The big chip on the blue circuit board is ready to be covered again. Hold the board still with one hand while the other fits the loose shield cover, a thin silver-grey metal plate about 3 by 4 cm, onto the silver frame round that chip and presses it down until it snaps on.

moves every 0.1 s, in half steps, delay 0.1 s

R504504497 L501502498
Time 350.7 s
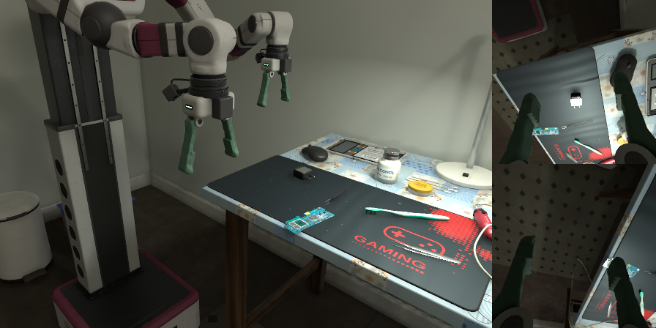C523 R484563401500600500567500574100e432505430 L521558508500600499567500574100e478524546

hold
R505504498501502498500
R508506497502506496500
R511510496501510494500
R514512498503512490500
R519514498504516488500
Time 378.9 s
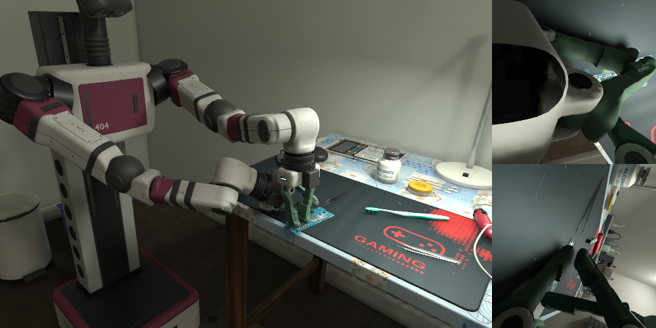C523 R542601431590540514541409498004e434583427 L531603415506599492579500561012e486557462

L507456495
R504508497 L509444500
R502498496 L514440512
R496488496 L520442523500500500540
R474486489 L519454525500500500540
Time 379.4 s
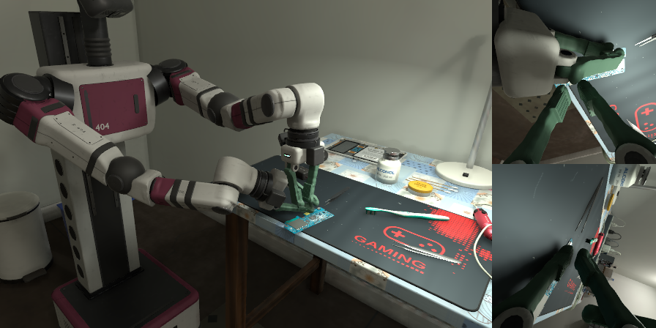C523 R542599430590541514542409497005e433584427 L533588418507599491579500561012e489553463

R449490481 L516468522502500501540
R434494475 L510484512502500501540
R429492475500500500530 L504498500500500500540
R432482475 L504504497500500500540
R439474478 L504504497500500500538
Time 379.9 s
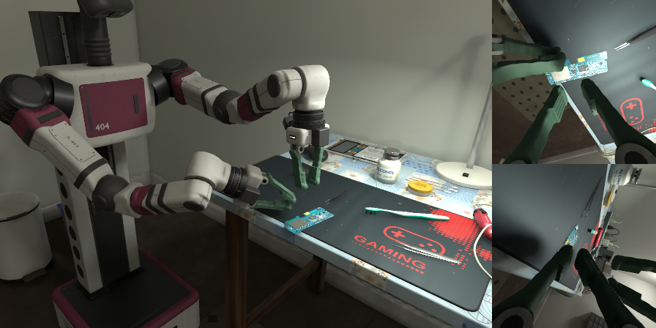C523 R524595424590541514541409497005e422598429 L535583422507599491579500561030e491552465

R454476484
R470482489
R488492494
R499500497
hold
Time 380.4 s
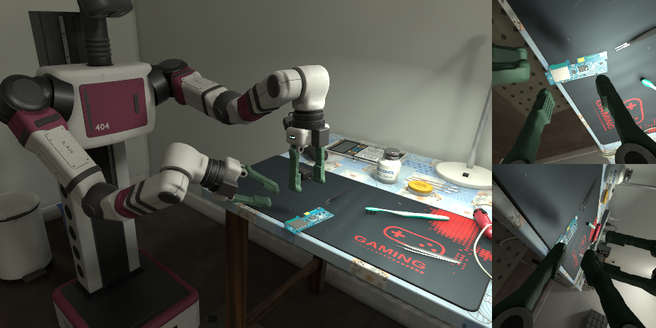C523 R517591422590541514542409497032e418600427 L535583422507599491579500561060e491552465

L503502495
hold
hold
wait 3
L503502499
hold
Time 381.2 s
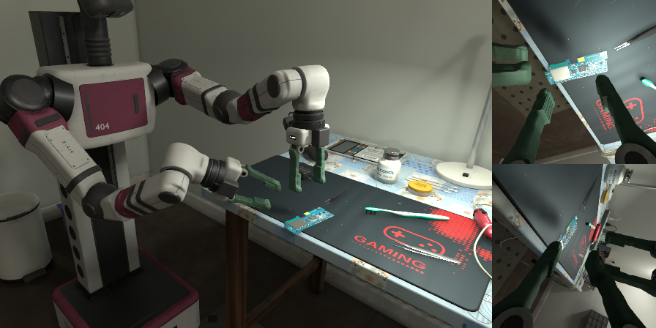C523 R517591422590541514541409497035e418600427 L535583422507599491579500561060e491552465

L504502497
hold
hold
hold
hold
